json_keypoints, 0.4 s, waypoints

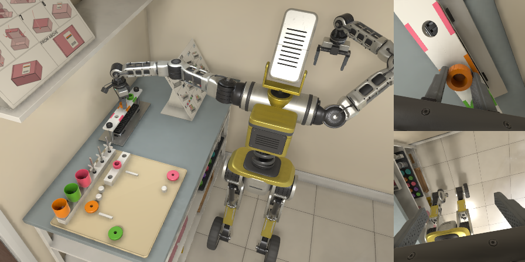R 366 -171 415, 0 0 -100, 0 -100 0, 110. L 63 771 127, 0 0 -100, 66 75 0, 37. Base. Camera -1074 -34 1250, 68 23 -70, 34 -94 2
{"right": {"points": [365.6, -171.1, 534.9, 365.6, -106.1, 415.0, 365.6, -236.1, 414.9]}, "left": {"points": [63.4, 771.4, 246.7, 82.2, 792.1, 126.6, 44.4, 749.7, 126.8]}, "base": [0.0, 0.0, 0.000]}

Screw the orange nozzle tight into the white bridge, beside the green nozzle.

{"right": {"points": [365.6, -170.9, 535.0, 365.6, -105.8, 415.0, 365.6, -235.8, 415.0]}, "left": {"points": [63.7, 771.0, 246.7, 73.5, 770.3, 126.7, 53.2, 771.5, 126.7]}}
